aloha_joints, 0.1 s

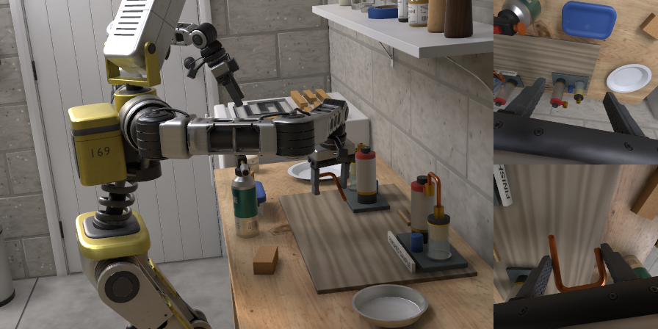R joints 89 34 -93 87 -83 78 -43, 491 -113 171, -2 19 -98, -99 -10 0, 73. L joints -7 120 31 130 113 -66 -147, 368 242 356, 39 -13 -91, 32 95 0, 87. Torso joints 387. Base. Camera -172 -1690 772, 26 92 -29, 95 -30 -8
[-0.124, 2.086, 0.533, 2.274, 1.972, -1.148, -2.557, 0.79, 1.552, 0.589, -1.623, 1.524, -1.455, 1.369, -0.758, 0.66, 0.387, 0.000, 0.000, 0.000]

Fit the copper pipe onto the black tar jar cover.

[-0.240, 2.169, 0.647, 2.283, 1.983, -0.977, -2.618, 0.79, 1.518, 0.636, -1.511, 1.540, -1.302, 1.341, -0.911, 0.59, 0.387, 0.000, 0.000, 0.000]
